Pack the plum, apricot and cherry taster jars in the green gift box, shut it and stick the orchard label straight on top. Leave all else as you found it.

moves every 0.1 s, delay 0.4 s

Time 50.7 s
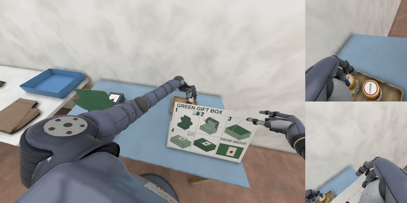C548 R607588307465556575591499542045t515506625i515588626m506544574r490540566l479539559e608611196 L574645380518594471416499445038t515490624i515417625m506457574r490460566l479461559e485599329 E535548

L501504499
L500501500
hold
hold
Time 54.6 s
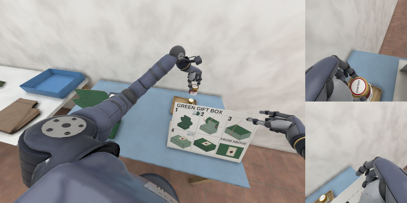C548 R607588307465556575591499542045t515506625i515588626m506544574r490540566l479539559e608611196 L560594364518594471415500448024t515481624i515428625m506455563r490457556l478459551e469592338 E535548

L497493498
hold
L499499500
hold
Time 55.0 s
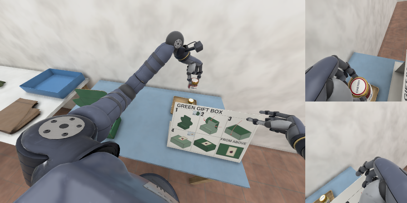C548 R607588307465556575591499542045t515506625i515588626m506544574r490540566l479539559e608611197 L555581359518594471415500448024t515481624i515428625m506455563r490457556l478459551e468587341 E535548

Lt503482496
B498500494
B495500485
B491500473
R500499497 L501499497 B488500463
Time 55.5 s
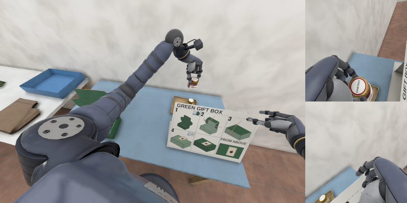C548 R607588307465556575591499542045t515506625i515588626m506544574r490540566l479539559e608611196 L554580359518594471415500448024t515481624i515428625m506455563r490457556l478459551e467587341 E535548

B485501453
R501499497 L501499498 B482501444
L501499499t501483496 B479501438
B477501432
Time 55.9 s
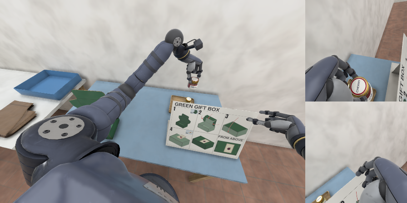C548 R607588307465556575591500542045t515506625i515588626m506544574r490540566l479539559e608611196 L554580359518594471415500448024t516481624i515428625m506455563r490457556l478459551e467587340 E535548

B476502427
L500498498 B475502423
R500500499 B474502423
B474502423
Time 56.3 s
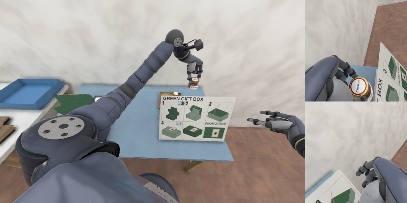C548 R607588307465556575591500542045t515506625i515588626m506544574r490540566l479539559e608611196 L554580359517594471415500448024t516481624i515428625m506455563r490457556l478459551e467587341 E535548

B475502424
B476502427
B477502432
L499500501 B479502438
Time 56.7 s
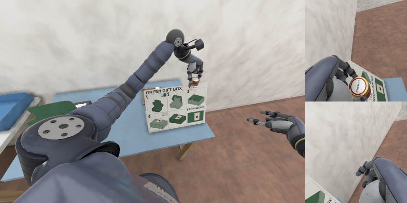C548 R607588307465556575591500542045t515506625i515588626m506544574r490540566l479539559e608611196 L555580359517594471415500448024t516481624i515428625m506455563r490457556l478459551e468587341 E535548

Lt500483497 B482501445
R499500501 B485501454
R499500502 L498500502 B488501462
R499500502 B491501472
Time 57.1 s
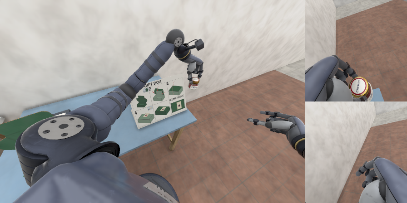C548 R607588307465556575591499542045t515506625i515588626m506544574r490540566l479539559e606611192 L555580359517594471415500448024t516481624i515428625m506455563r490457556l478459551e470587341 E535548

B494501483
R499500502 L498500501
B492501500
B480501502
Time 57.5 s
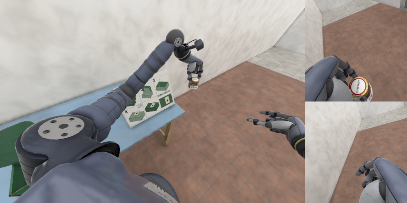C548 R607588307465556575591499542045t515506625i515588626m506544574r490540566l479539559e607611194 L555580359517594471415500448024t515481624i515428625m506455563r490457556l478459551e469587341 E535548

B466500506
L497495493 B455500511
B446500512
B441499511
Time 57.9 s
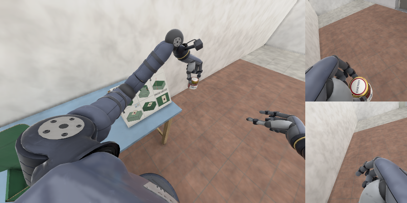C548 R606588307465556575591500542044t515506625i515588626m506544574r490540566l479539559e607611196 L554580359517594471415500448024t515481624i515428625m506455563r490457556l478459551e467587340 E535548

B439499513
B440499511
B444499509
B451499508
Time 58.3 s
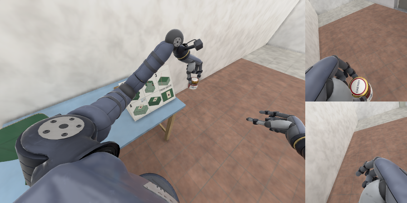C548 R606588307465556575591500542045t515506625i515588626m506544574r490540566l479539559e606611194 L554580359517594471415499448024t515481624i515428625m506455563r490457556l478459551e465587338 E535548

B462499506
B475499504
B488500501
B497500502
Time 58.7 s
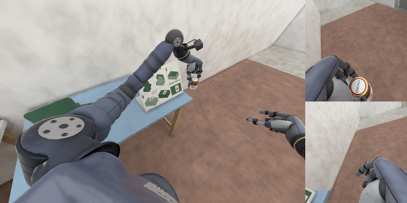C548 R607588307465556575591499542045t515506625i515588626m506544574r490540566l479539559e608611197 L554580359518594471415500448024t515481624i515428625m506455563r490457556l478459551e468587341 E535548

B501500507
B501500516
B500500526
R497498499 L497498499 B500500535
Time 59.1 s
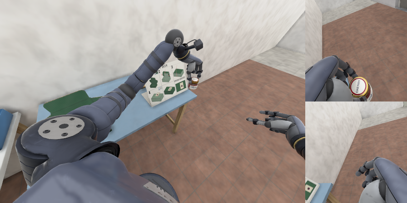C548 R607587308466556576591499542045t515506625i515588626m506544574r490540566l479539559e609611197 L554579359518594471415500448024t515481624i515428625m506455563r490457556l478459551e468587342 E535548

B500500542
R499500502 L499500501 B500500548
L499500501 B500500555
B500500561
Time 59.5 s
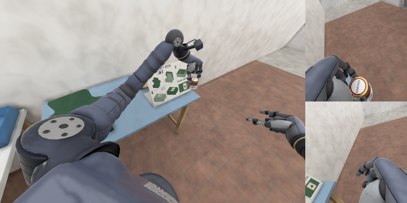C548 R607588307465556575591500542045t515506625i515588626m506544574r490540566l479539559e607611197 L554580359517594471415500448024t515481624i515428625m506455563r490457556l478459551e467587341 E535548

B500500567
B500500572
R499500500 B500500575
B500500578
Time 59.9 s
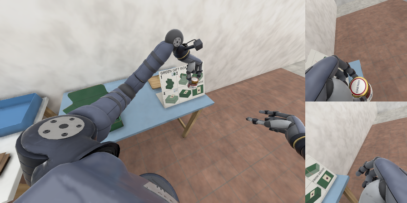C548 R606588308465556575591500542045t515506625i515588626m506544574r490540566l479539559e607611197 L554580359517594471415500448024t515481624i515428625m506455563r490457556l478459551e467587341 E535548

L499499500 B500500580
B499500582
B499500583
B500500583
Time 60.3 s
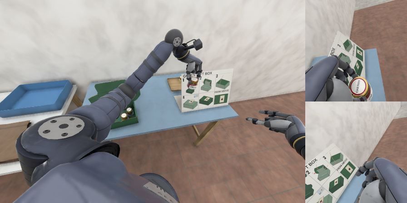C548 R606588308465556575591499542045t515506625i515588626m506544574r490540566l479539559e608611197 L554580359518594471415500448024t515481624i515428625m506455563r490457556l478459551e467587341 E535548

B500500581
B500500579
B500500576
B500500572
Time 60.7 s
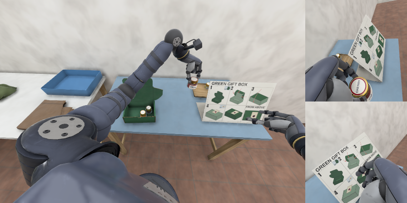C548 R606588308465556575591500542045t515506625i515588626m506544574r490540566l479539559e608611197 L553580359518594471415500448024t515481624i515428625m506455563r490457556l478459551e467587341 E535548

B500500568
Lt503482496 B500500563
B500500557
L501499499 B500500551
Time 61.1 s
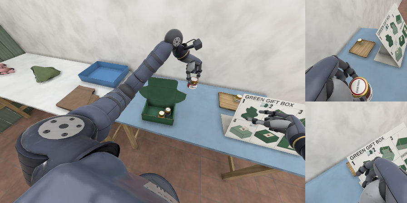C548 R606588308465556575591500542045t515506625i515588626m506544574r490540566l479539559e608611197 L553580359518594471415500448024t515481624i515428625m506455563r490457556l478459551e467587341 E535548

B499500544
R501500499 L501499499 B499500537
Lt501483496 B500500529
R501500498 B500500521
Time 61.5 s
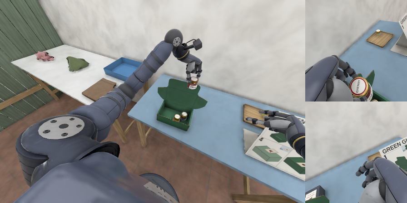C548 R606588308465556575591499542045t515506625i515588626m506544574r490540566l479539559e608611197 L554580359518594471415500448024t516481624i515428625m506455563r490457556l478459551e467587341 E535548

B500500512
L502500499
hold
hold
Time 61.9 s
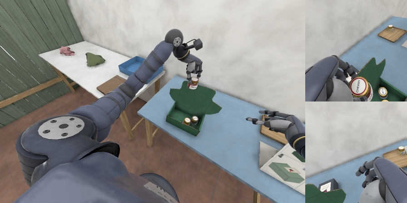C548 R607587308465556575591499542045t515506625i515588626m506544574r490540566l479539559e608611197 L554579359518594471415500448024t516481624i515428625m506455563r490457556l478459551e468587341 E535548

hold
L499499500
hold
Lt500483497
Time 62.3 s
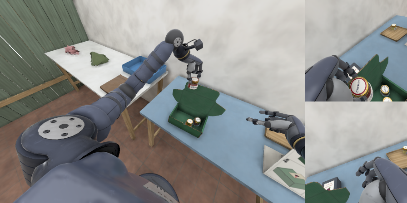C548 R607588307465556575591499542045t515506625i515588626m506544574r490540566l479539559e608611196 L554580359518594471415500448024t516481624i515428625m506455563r490457556l478459551e468587341 E535548

hold
hold
R500500500i500501500 L499500500
R503501503499498500500t500504500i500497500 L498505499500501500500
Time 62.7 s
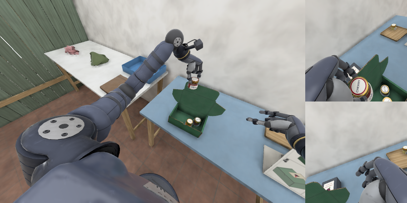C548 R607588307465556575591499542045t515506625i515588626m506544574r490540566l479539559e608611197 L554580359518594471415500448024t516481624i515428625m506455563r490457556l478459551e468587341 E535548

R506504506497496501500 L496512498
R512509511496492502500 L493523496499502500500
R516514515496488503500i500498500 L490533495499504499500
R518521517497486503500t500513499i500487499m500500498r500501498l500500499 L489539493500504499500
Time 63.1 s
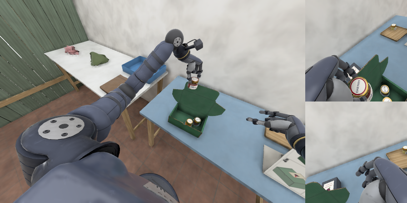C548 R607588307465556575591499542045t515506625i515588626m506544574r490540566l479539559e608611197 L554580359518594471415500448024t515481624i515428625m506455563r490457556l478459551e467587341 E535548

R518528517499486502500t500503500i500497500m500500499r500501500l500499500 L490542493500504499500
R515536517501487501500t500497500i500502500m500499500 L492543493500503500500
R511540518503489501500t500493500m500500501r500500501l500500501 L494544492500502500500
R505543519503492500500 L497545493500502500500
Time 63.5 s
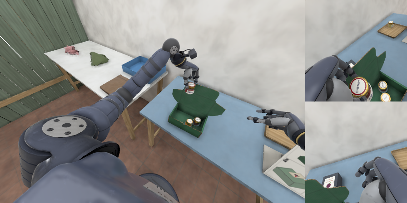C548 R611592312455559567585505553039t515510625i515585626m506544574r490540566l479539559e611608198 L551589358517594470413500451024t515481624i515428625m506455563r490457556l478459551e462593338 E535548

R499544519503495498500 L500546495
R495543519502497497500 L503544496
R494538518502498497500 L505540496
R495528513 L505529498
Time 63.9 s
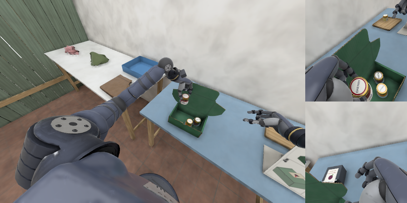C548 R617606319441557557573506568036t515511625i515582626m506543574r490541566l479539560e611608201 L548608354516594469411500455024t515481624i515428625m506455563r490457556l478459551e454603332 E535548

R496518508 L503518499
R498508504500500499500 L501508499
hold
R500500499 L500499499501500500500
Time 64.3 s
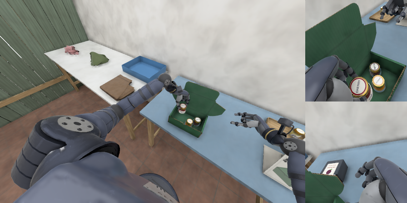C548 R615624328439557556568501573038t515510624i515583626m506544574r490541566l479539560e605613207 L549628352516594469410500456024t515481624i515428625m506455563r490457556l478459551e451610326 E535548

R500500499
L500499500
hold
hold
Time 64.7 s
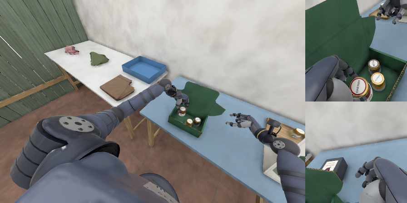C548 R615629330440557556568500573038t515510624i515583626m506544574r490541566l479539560e604615209 L549633352516594469410500456024t515481624i515428625m506455563r490457556l478459551e451612324 E535548

L502507498
L505517496500500501500
L507529495
L506535497
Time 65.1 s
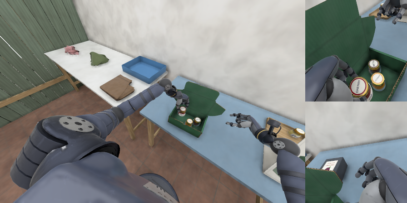C548 R615629330440557556568500573038t515510624i515583626m506544574r490541566l479539560e604615209 L550633352515594469410500456024t515481624i515428625m506455563r490457556l478459551e451612324 E535548

L504536498
L501531499
L499524499500500500500
L499515500
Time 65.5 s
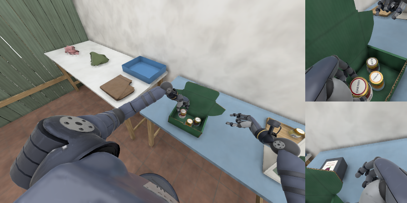C548 R615629330440557556568500573038t515510624i515583626m506544574r490541566l479539560e604615209 L551640351515594469410500456024t515481624i515428625m506455563r490457556l478459551e453614322 E535548

L500509500
L500506500
hold
hold
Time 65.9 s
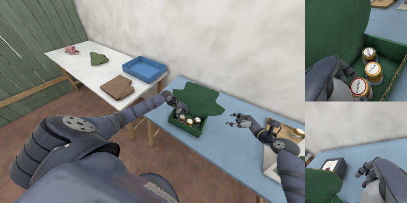C548 R615629330440557556568500573038t515510624i515583626m506544574r490541566l479539560e604615209 L552653350514594469410499456024t515481624i515428625m506455563r490457556l478459551e453617318 E535548

hold
R495500507 L500504500
R490500514 L500505500
R484500518500501500500
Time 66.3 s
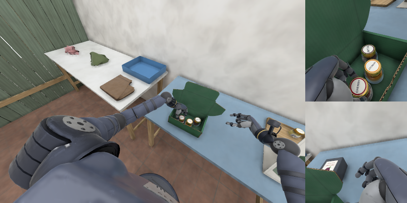C548 R615629330440557556568500573038t515510624i515583626m506544574r490541566l479539560e604615209 L553656351515594469410500456024t515481624i515428625m506455563r490457556l478459551e454618318 E535548

R480500518
R477500510 L499505499
R478500500
R479501489
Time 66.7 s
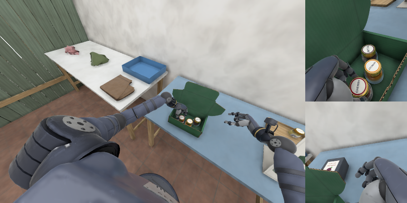C548 R613629332440557556568500573038t515510624i515583626m506544574r490541566l479539560e603615212 L553657351515594469410500456024t515481624i515428625m506455563r490457556l478459551e454618318 E535548

R481500483
R480501483
R476500486
R473500492i500496500
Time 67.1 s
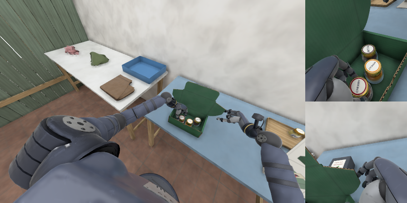C548 R603629337441558556569500573038t515510624i515583626m506544574r490541566l479539560e599618214 L553657351515594469410500456024t515481624i515428625m506455563r490457556l478459551e454618318 E535548

R471500498
R471500504i501494500
R472500510i501494500
R475501515i502493500
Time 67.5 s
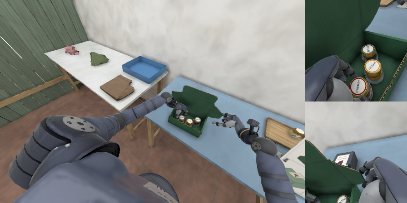C548 R594629330441558557569500572040t515510624i515587625m506544574r490541566l479539560e595621207 L553657351515594469410500456024t515481624i515429625m506455563r490457556l478459551e454618318 E535548

R478501517
R485501511i501496500
R491500501
R491500485
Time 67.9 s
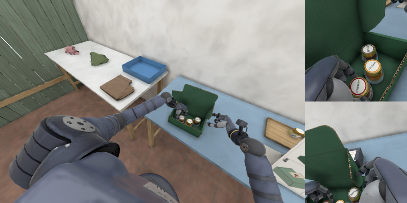C548 R583629331441558557569500572040t515510624i514586625m506544574r490541566l479539560e589625208 L553657351515594469410500456024t515481624i515428625m506455563r490457556l478459551e454618318 E535548

R489501473i500501500
R490500472i500502500
R492500478i500503500
R496501488i500503500
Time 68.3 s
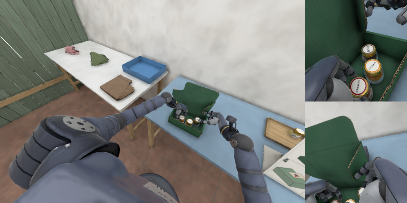C548 R576629334441557556569500573037t515510624i515580625m506544574r490541566l479539560e585627212 L553657351515594469410500456024t516481624i515428625m506455563r490457556l478459551e454618318 E535548

R499501496
hold
hold
hold
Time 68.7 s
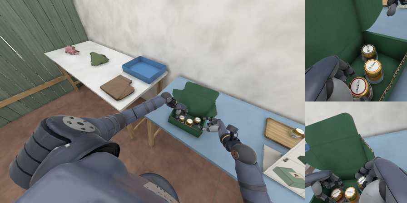C548 R571629323441557556569500572037t515510624i515581625m506544574r490541566l479539560e582629202 L553657351515594469410500456024t515481624i515428625m506455563r490457556l478459551e454618318 E535548

hold
R501501501
R501501502
hold
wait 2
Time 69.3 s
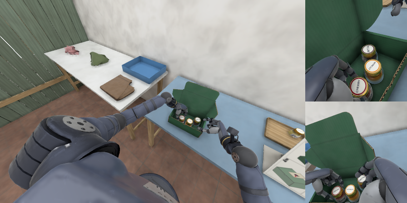C548 R571629322440557556569500573038t515510624i515583625m506544574r490541566l479539560e582629201 L553657351515594469410500456024t516481624i515428625m506455563r490457556l478459551e454618318 E535548

L500500501500500500500
hold
hold
hold
hold
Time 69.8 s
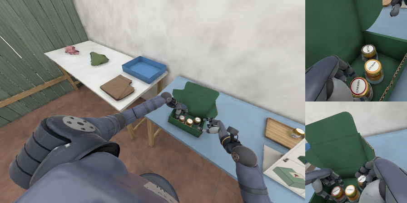C548 R571629322440557556569500573038t515510624i515583625m506544574r490541566l479539560e582629201 L553656351515594469410500456024t515481624i515428625m506455563r490457556l478459551e454618318 E535548

L500500500
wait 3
Lt500485497i501513497
Lt500494499i500505499
Lt500501500i500499500
Lt500502500i500498500
Lt500503500i500497500
Lt500504500i500496500
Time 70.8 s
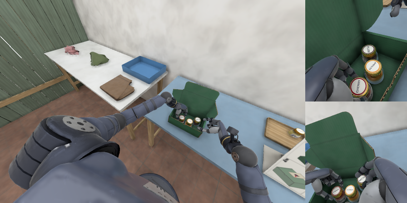C548 R571629322440557556569500573038t515510624i515583625m506544574r490541566l479539560e582629201 L553656351515594469410500456024t515481624i515428625m506455563r490457556l478459551e454618318 E535548

Lt500507500i500492500m500501505r500500503l500502502
Lt500505500i500493500m500500506r500503506l500502505
Lm500500506r500501504l501502505
Li500498500m500500506r500502505l501500502
Lm500501505r500501505l500500502
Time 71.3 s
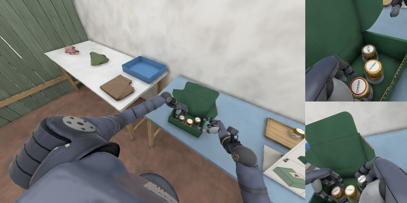C548 R571629322440557556569500573038t515510624i515583625m506544574r490541566l479539560e582629201 L553656351515594469410500456031t515486624i515423625m506456563r490457556l478459551e454618318 E535548

Lr500502503l500500502
Lm500500502r500500502
L500496499l501500502
L499491499
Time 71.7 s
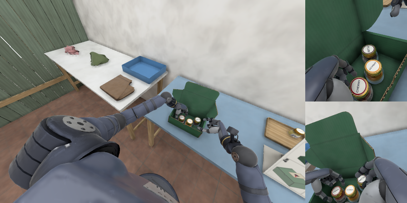C548 R571629322440557556569500573038t515510624i515583625m506544574r490541566l479539560e582629201 L553656351515594469410500456038t515490624i515417625m506456571r490459563l479461556e454618318 E535548

L496481502499498499500r500500501
L493472504497496498500l500500501
R498501504501501498500 L487472507496492496500
R495503510502502496500 L479477511494489494500
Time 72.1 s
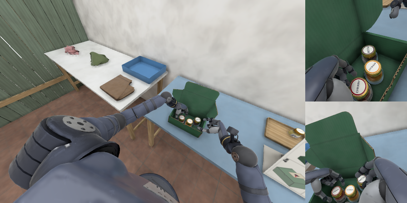C548 R571629322440557556569500573038t515510624i515583625m506544574r490541566l479539560e582629201 L553655350515594469410500456038t515490624i515417625m506457574r490460566l479461558e454618318 E535548

R490507519502503493500 L471483514493488492500
R486509527502505489500 L465487517493488492500
R483510531502507487500e472507527 L462491521493488492500
R482509533501509486500e478503529 L462493526493488493500
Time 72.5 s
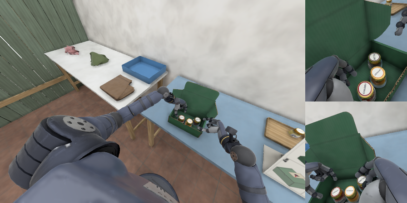C548 R571630323441558557569499572038t515510624i515583625m506544574r490541566l479539560e581629201 L549646352520592468413501450038t515490624i515417625m506456574r490460566l479461559e449616319 E535548

R483509534502508486500e483500530 L468494532492488493500
R484509534503507487500e485498529 L474495537492488493500
R489515531504505488500e483498524 L484495540493488492500
R493521528505502490500 L493493540493488492500
